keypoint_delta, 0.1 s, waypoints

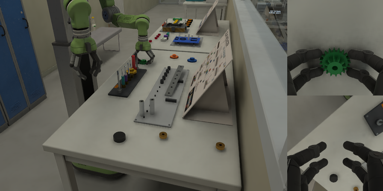R -232 374 854, 0 100 0, 80 0 60, 30, tips 18 -23 146, 18 23 147, -18 23 147, -18 -23 146. L -14 546 1381, 0 100 0, 95 0 -30, 41, tips 18 28 131, 18 -29 131, -18 -29 131, -18 29 131. Base. Camera 544, -1 49 87, 100 3 0

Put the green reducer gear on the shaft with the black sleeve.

R500500500496500497503500503t500500500i500500500m500500500r500500500 L499501501497499500506500498t500497498i500506497m500506497r500494497 B501499500
